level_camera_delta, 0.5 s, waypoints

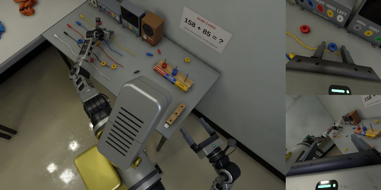R 207 772 203, -53 7 85, 78 44 45, 110. L -229 1056 943, 31 61 72, 92 0 -40, 50. Base. Camera 1092, 1 92 40, 100 -1 0

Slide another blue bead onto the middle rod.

R500500500 L505517511 B500500500
